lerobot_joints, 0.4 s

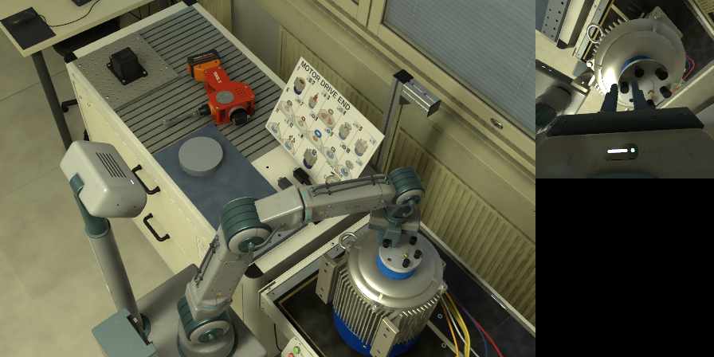R joints 18 12 -6 81 1 87 -65, 485 -185 428, 0 0 -100, 65 -76 0, 24. Torso joints 597. Base. Camera -273 -620 1798, 38 45 -81, 78 -63 2
{"j1.pos": 18.2, "j2.pos": 11.6, "j3.pos": -6.5, "j4.pos": 81.5, "j5.pos": 1.1, "j6.pos": 87.1, "j7.pos": -65.4, "grip.pos": 22, "t1.pos": 596.9, "forward.pos": 0.0, "left.pos": 0.0, "turn_left.pos": 0.0}

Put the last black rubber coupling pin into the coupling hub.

{"j1.pos": 16.4, "j2.pos": 11.0, "j3.pos": -5.6, "j4.pos": 77.6, "j5.pos": 0.8, "j6.pos": 91.5, "j7.pos": -62.6, "grip.pos": 22, "t1.pos": 596.9, "forward.pos": -0.1, "left.pos": 0.0, "turn_left.pos": 0.0}
